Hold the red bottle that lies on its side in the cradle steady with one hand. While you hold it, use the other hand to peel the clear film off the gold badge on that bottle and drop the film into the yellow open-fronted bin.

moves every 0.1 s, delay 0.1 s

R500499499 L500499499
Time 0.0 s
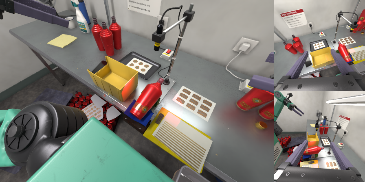C554 R554533290438529573576498565080e599578211 L445532340559557557567505426080e399558269

R500501499 L500501499
R500507498e500508500 L500507498e500508500
R500515498e500516500 L500514498e500516500
R500521499e500521500 L500520499e500521500
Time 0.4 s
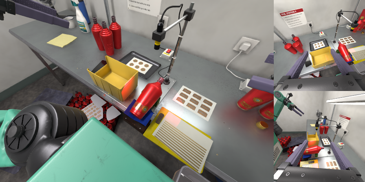C554 R554533290438529573576498565080e598577211 L445532340559557557567505426080e399557268

R500525499e498524498 L500525499e500524497
R500525499e498524497 L500525499e500524497
R500521498e499521499 L500521498e500521499
R500519498e500520500 L499519498e500520500
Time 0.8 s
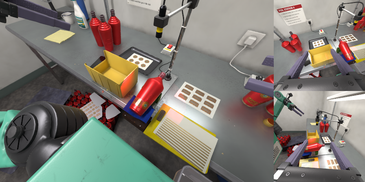C554 R554535290438529573576498565080e598579210 L445534340559557557567505426080e400560267

R500519499e501519500 L500519499e500519500
R500520499e501520500 L500519499e500520500
R500519499e500521501 L500519499e500521501
R500518499e500519501 L500518499e500520501
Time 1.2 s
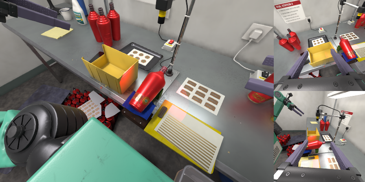C554 R554535290438529573576498565080e598579210 L445533340559557557567505426080e400559268

R500518499e500519500 L500518499e500519500
R500516498e501517501 L500516498e500517501
R500511498e503514503 L500511498e499514504
hold
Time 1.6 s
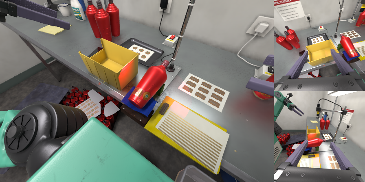C554 R554533290438529573576498565080e599578211 L445532340559557557567505426080e399559268

hold
hold
hold
hold
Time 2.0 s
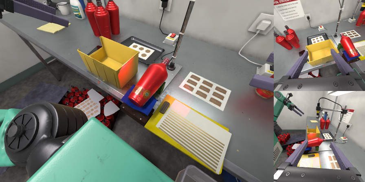C554 R554533290438529573576498565080e599577211 L445531340559557557567505426080e399558269

R497504505497503502475 L508507494495501500460
R494508511494506504500 L516515488490502499460
R493511516491508506500 L523521484486503499460
R492513518490510507500 L527524481483504499460
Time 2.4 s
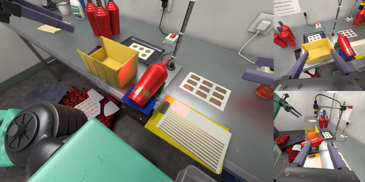C554 R552536295442532575580508559055e599576212 L451537336561563548565494425047e399558268

R491514519489511508500 L530525479482505499465
R491513520489511508500 L530526478482505499500
R490513520489511508500 L529525479481505499500
R490514519489511507500 L528525479481505499500e500497507
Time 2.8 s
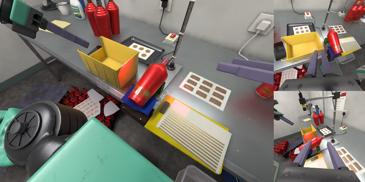C554 R548542304450539577586526543055e601572216 L464548327564573525560473425012e399555268

R490514519489511507500 L529525478482504499500
R491514520488512508500 L529524478482504499500
R490514519488512508500 L529523478481505498500
R490514519489511508500 L529523478482505498500
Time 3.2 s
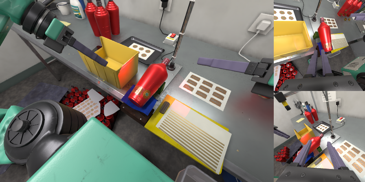C554 R544548312457546578588540525055e601570222 L475558319566575503556454431012e399554270

R490514519489511508500 L528524479484504499500
R490513518489511508500 L527524481486503499500
R490514518489511507500 L523522485491502499500
R490514518489511507500 L517518490e501501505
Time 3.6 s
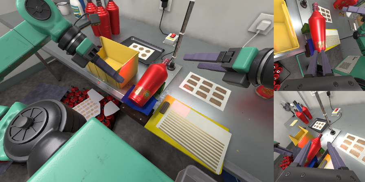C554 R540554320463555575585553503055e598567231 L487569311566573482551438440012e399552274

R490514518488511508500 L509510495
R490513518489511508500
R490513517490511507500
R491512515490510506500
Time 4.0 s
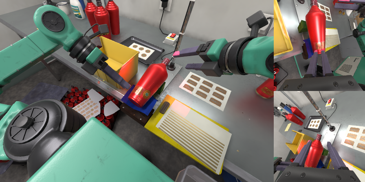C554 R535561330469565570576561477055e592564244 L491573310567572481551438441012e399552275

R493509511492508505500
R495506508495505504500
R498503503498503502500
hold
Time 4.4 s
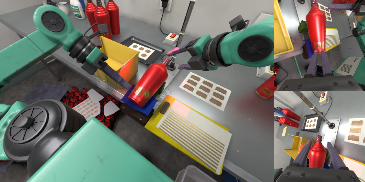C554 R533564334471569566570562465055e589563248 L491573310567572481551438441012e400552275

R500499498500500500500
hold
hold
hold
hold
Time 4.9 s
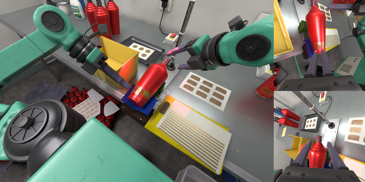C554 R533565334472569566570562464055e589563249 L491573310567572481551438441012e399552275

R501498498 L501499498
R501497497 L501499497
hold
hold
L500499499
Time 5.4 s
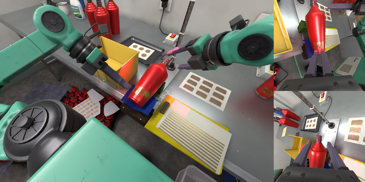C554 R533564334472569566570562464055e589563249 L491572309567572481551438441012e399552275

hold
R498504503 L500501499499500498500
R493513510 L501504499496501495500
R490519514 L501506501493502492500
R490520515 L500509502492503490500
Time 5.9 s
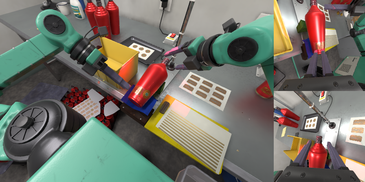C554 R530569338471569566570562464055e587564251 L491574310571566476545431444012e399553274

R492517514 L500510501491504488500
R494514512 L500509501491504487500
R496510508501500500460 L500509501491503488500
R498504503501500500460 L500509501491503489500
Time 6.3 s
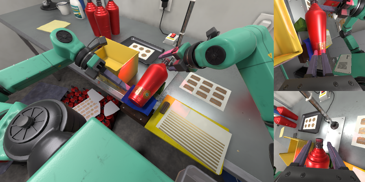C554 R527576343472569566570562465055e584566253 L491579311580548464528417452012e400554274

R500500500500500500460 L500507501492503491500
R500499498500500500472 L500505500494502493500
L501503500497501495500
L501501499
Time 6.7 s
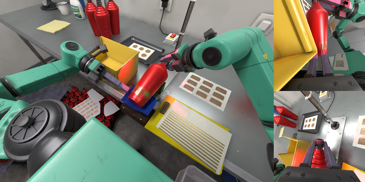C554 R527576344472569566570562465027e584566253 L491581312583535457517410459012e400555277

L500499499500500500500
L500499498
hold
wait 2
L505499498e501503503
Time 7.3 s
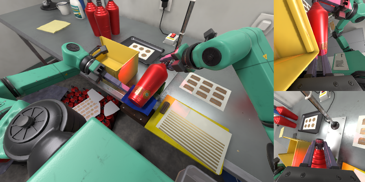C554 R527576344472569566570562465027e584566253 L491581312583534457516410460012e400555277

L510499497e502503507
L510499496e501503504
R501499499 L506500496e501501503
hold
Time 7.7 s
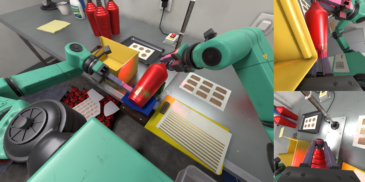C554 R527576344471569566570562465027e584566253 L494581311583534457516410460012e401556279

hold
hold
L501498497
L501497497
hold
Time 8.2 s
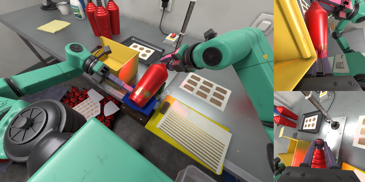C554 R527576344471569566570562465027e584567253 L494581311583534457517410460012e401556279

L501498498
L500498499
L499498499
L499498500
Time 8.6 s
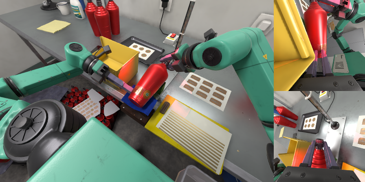C554 R527576344472569566570562465027e584567253 L494581311583535457517410460012e401556279

hold
L500498499
L500497498
hold
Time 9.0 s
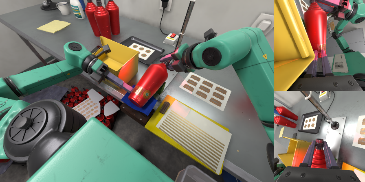C554 R527576344472569566570562465027e584566253 L494580311583535457517410460012e400556278

hold
hold
hold
hold
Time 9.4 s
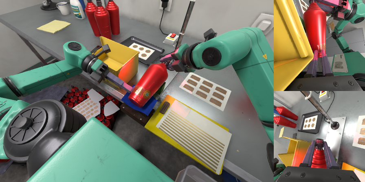C554 R527576344472569566570562465027e584566253 L494580311583534457517410460012e400556278

L501501499500500500488
L501502499
hold
hold
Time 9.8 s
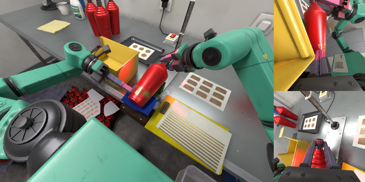C554 R527576344472569566570562465027e584566253 L494580311583534457516410460001e400556279

hold
hold
hold
hold
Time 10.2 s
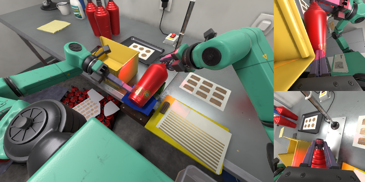C554 R527576344472569566570562465027e584566253 L494580311584534457516410460001e400556279

hold
hold
hold
hold
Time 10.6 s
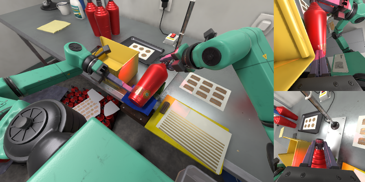C554 R527576344472569566570562465027e584566253 L494580311584534457516410460001e400556279

hold
hold
hold
hold
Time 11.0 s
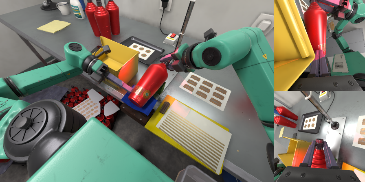C554 R527576344472569566570562465027e584566253 L494580311584534457516410460001e400556279

hold
hold
L502500499505498506500
L502499499509497511500
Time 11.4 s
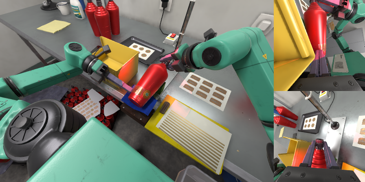C554 R527576344472569566570562465027e584566253 L494580311583538459519411458001e400555278

L503498498509497511500
L503498498507497509500
L503497498506497508500
R500499498 L503496497507497509500
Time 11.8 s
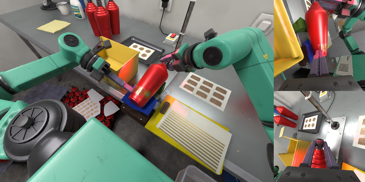C554 R528576344471569566570562465027e584567253 L495580311578554467534420450001e400554276

L503496496508497510500
L504496495509497510500
L504495495509497512500
L504495495510496513500e502497511
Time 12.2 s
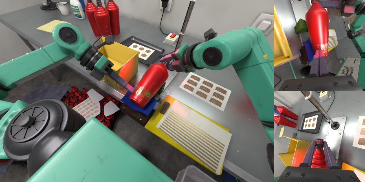C554 R527576344471569566570562465027e584567253 L495579310570567477546432443001e400552276

L504496495511496514500
L504496495511496513500
L503497496507497508500
hold
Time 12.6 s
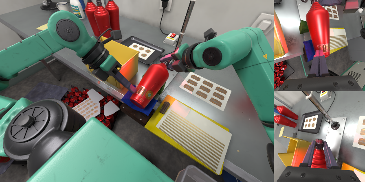C554 R527576344471569566571562466028e584567253 L496577309556582492562452438001e401549283

hold
hold
L500500499496503494500
L498501500491504488500
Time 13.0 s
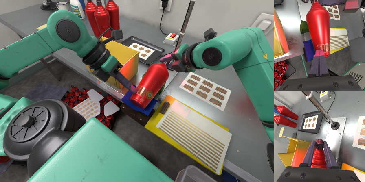C554 R527576344471569566571562466027e584566253 L496577308557582492561451438001e401549283

L497502502489504486500
R500499499499500501540 L497502502489504486500
R501499499500500501540 L498503502490504486500
R502497497500500501540 L498503502490504487500
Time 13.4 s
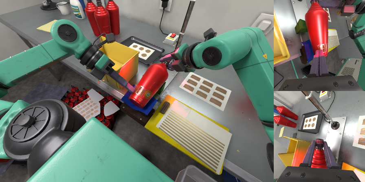C554 R527576344471569566570562465027e584566253 L495578310571566476545430444001e400551277

R505489489500500500540 L498502501491504488500
R507481480499500500514 L499503501492503490500e501508503
R504480473495498501500 L499503500493503491500
R499484470491495503500 L499502499494502492500
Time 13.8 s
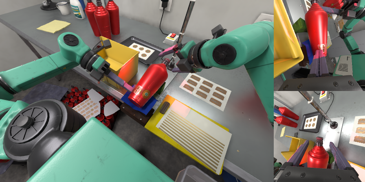C554 R529571338471570565570562465080e586565251 L494580311580548464529417452001e400554277

R492493474487492504500 L499502499
R487501479485491504500 L500501499499500499500
R484505482484490504500
R484505482484490504500
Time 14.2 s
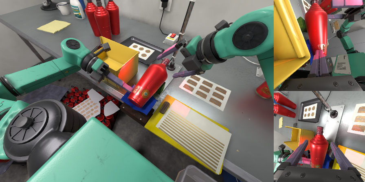C554 R524569328459580544571558460080e585562254 L494580311582541461523413456001e400555278

R485505481485491504500
R485504481485491504500
R485504482485491504500
R486504483486491504500
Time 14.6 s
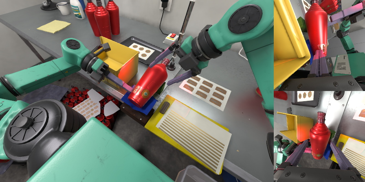C554 R518571321451584522573554458080e581561257 L494580311582542461523413456001e400555277

R489503485488493503500
R492502488491495502500
R496501493495497501500
hold
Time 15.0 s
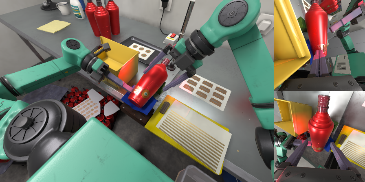C554 R514572316446584503575550457080e576561261 L494580311582542461523413456001e400555277

hold
R494507499498501497500
R488514499496502495500
R487516500497501495500
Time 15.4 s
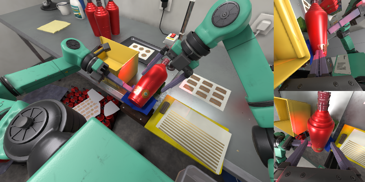C554 R511576316449586500576545454080e574560262 L494580311582542461523413456001e400555277

R490516500498501497500
R492515498
R493513498
R496508499
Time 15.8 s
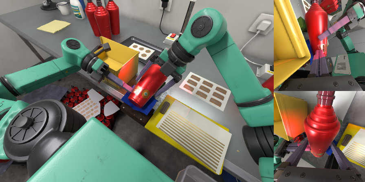C554 R507582316451587499577542453080e572562263 L494580311582542461523413456001e400555277

hold
hold
R500499498500500500460
R500499498500500500460
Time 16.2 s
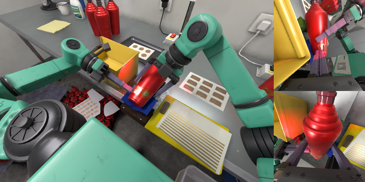C554 R507583316452587499577542453076e572563263 L494580311582542461523413456001e400555277

R500499499501500500460
R500499499501500500490
R500499499501500501490
R500499499503499504490
